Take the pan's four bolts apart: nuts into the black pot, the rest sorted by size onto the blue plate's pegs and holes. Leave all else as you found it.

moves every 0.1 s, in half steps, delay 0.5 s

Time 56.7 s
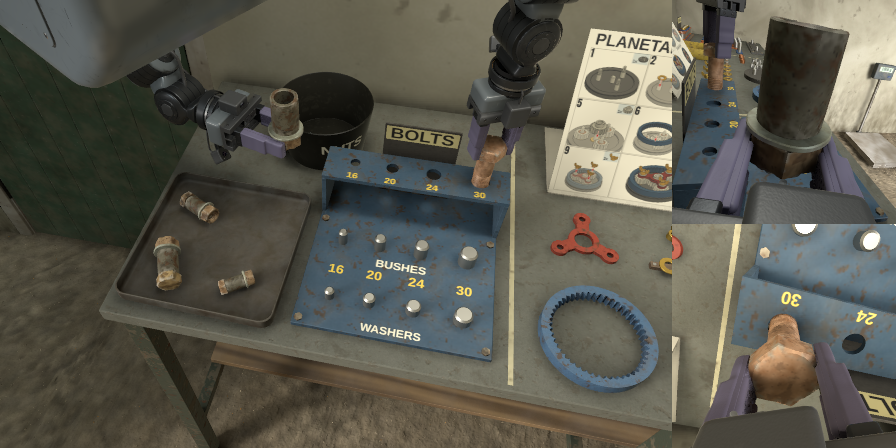C551 R565660414500600500403500477046e580542360 L485655417589500454454500411044e381588432

hold
hold
hold
R500500500
hold
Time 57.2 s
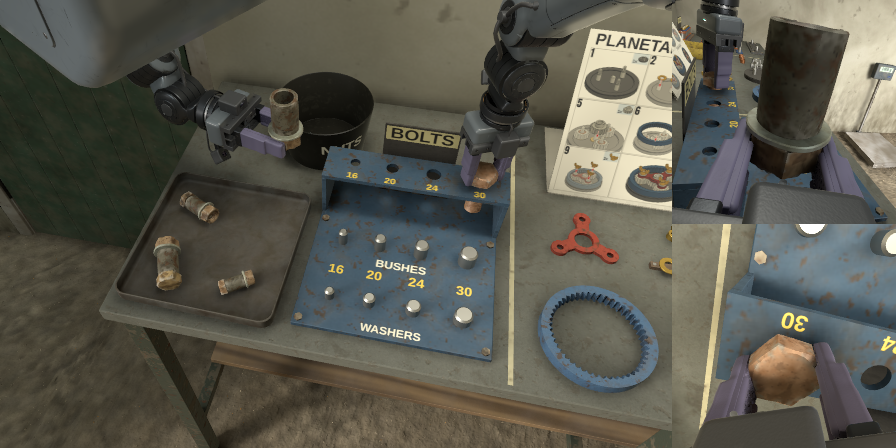C551 R565675414500600500403500477046e574552363 L485655417589500454454500411044e381588432

hold
R500462500
R498424501500502500500e536446487
R496396501500516500500e540432483
R485384499500532500500
R467382502500544500500
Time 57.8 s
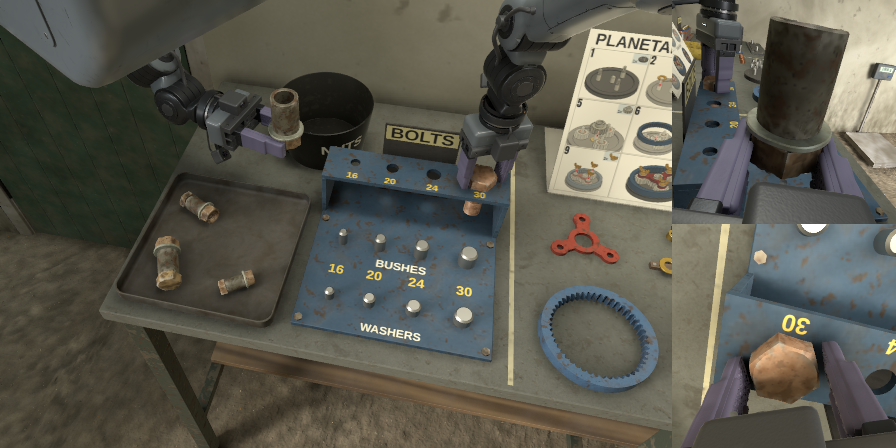C551 R565675414500600500403500477058e574552363 L485655417589500454454500411044e381588433

R448390503498552501500
R423408506498558501500
R404426506500562500500
R387448506500564500500e476494545
R377468508498566501500e462484570
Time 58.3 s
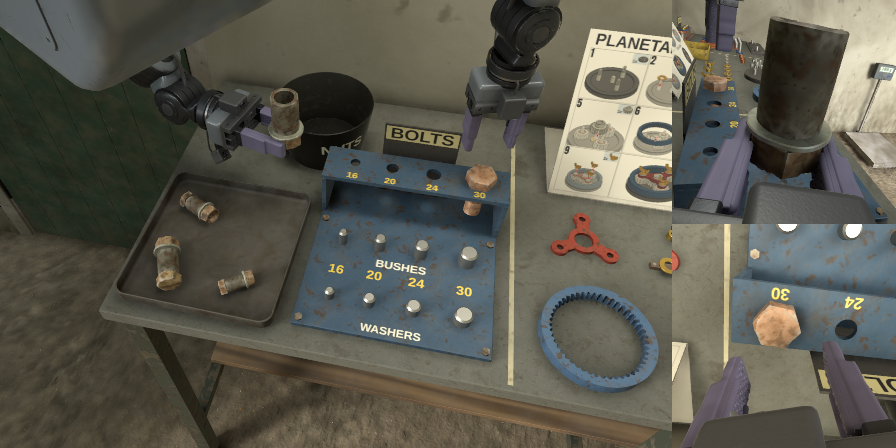C551 R562651414500600501400500494058e582539359 L485655417589500454454500411044e380588432

R373484509498568501500e451482580
R374494507498568501500e439490583
R374500507500566500500e430502580
R374502505500562500500e421498579
R374502505501554502500e413494576
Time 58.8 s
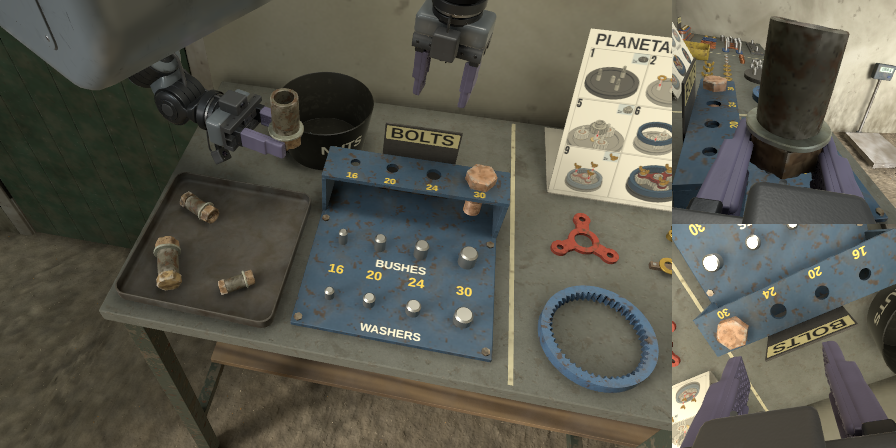C551 R538630416500600501412500548058e582533362 L485655417589500454454500411044e381588432

R381500508500546500500e408492569
R401502505498534501500e424506548
R427500504500524500500e443512530
R462500501
hold
